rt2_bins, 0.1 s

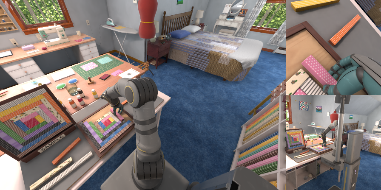R 447 -109 39, 1 41 -91, 1 -91 -41, 18, tips 12 24 104, 20 54 105, 5 54 106. Base. Camera -4 99 670, 49 -52 -70, -73 -69 0

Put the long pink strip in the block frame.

0 126 129 128 128 128 128 246 128 128 128 128 128 128 128 128 128 128 128 128
